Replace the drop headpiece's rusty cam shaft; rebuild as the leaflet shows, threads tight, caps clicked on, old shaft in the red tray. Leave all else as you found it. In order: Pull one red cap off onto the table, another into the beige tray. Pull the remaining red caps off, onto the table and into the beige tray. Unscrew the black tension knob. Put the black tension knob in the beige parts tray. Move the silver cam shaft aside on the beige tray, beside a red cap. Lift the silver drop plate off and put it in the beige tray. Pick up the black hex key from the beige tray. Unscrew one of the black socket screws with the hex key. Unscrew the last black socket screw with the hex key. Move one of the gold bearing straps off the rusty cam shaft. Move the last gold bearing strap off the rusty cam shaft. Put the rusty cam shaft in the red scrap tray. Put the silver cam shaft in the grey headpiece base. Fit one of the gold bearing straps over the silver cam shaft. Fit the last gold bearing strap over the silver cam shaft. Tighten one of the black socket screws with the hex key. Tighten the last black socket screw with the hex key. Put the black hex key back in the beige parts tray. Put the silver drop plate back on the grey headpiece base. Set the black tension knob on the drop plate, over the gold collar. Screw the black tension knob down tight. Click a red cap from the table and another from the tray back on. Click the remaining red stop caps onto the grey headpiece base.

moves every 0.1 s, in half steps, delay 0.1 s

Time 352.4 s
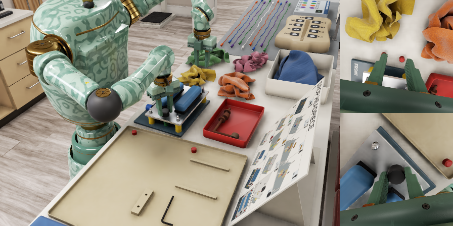C535 R486665493500600500409500458030e449614430 L527652559500600500586500450034e514578628

R498500499500522500500
R498500499500490500500
hold
hold
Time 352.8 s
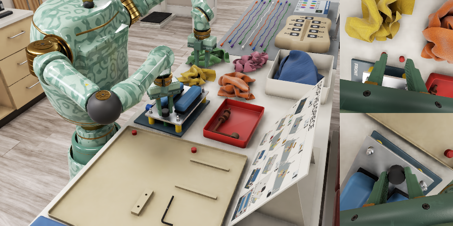C535 R486665493500600500407500462030e449614430 L527652559500600500586500450034e514578628

R497500501500498500500
hold
R497500501500506500500
R497500501500522500500
R497500501500534500500
